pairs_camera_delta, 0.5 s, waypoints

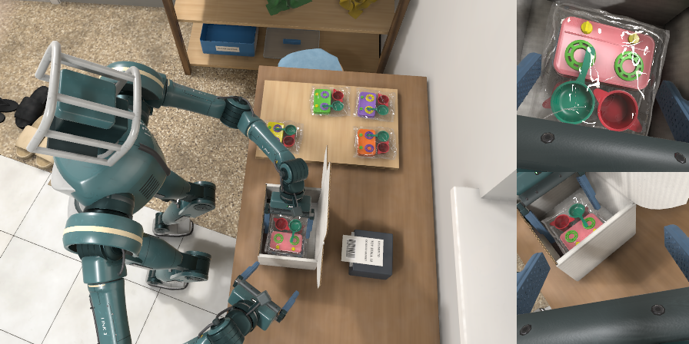R 39 271 1097, 52 -37 77, 80 54 -27, 110. L 85 173 1303, -5 85 53, -99 -11 8, 110. Base. Camera 1319, -3 -40 -92

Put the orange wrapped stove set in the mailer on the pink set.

R: position x=+0 y=+0 z=+0 | L: position x=-2 y=-55 z=-63 rotation rx=+0.3 ry=+0.0 rz=-0.5 | base forward=-1 left=+0 turn_left=+0.0
